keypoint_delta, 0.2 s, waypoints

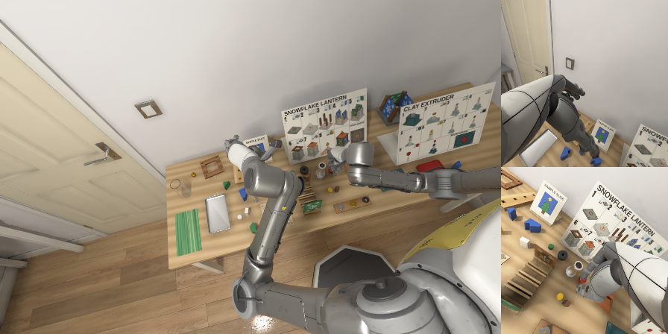R 224 882 473, 2 99 -16, -24 16 96, 4, tips 16 36 134, 17 65 135, 7 47 80, -11 44 71. L -87 595 427, 23 72 65, 89 11 -44, 104, tips 9 10 133, 25 -112 135, 7 -113 135, -11 -113 131. Base. Camera 1853, -13 86 50, 99 15 0

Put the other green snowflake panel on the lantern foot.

R429510416502500503502500513t500500500i500500500m500500500r500500500 L500500500501500499501500501 B500500500
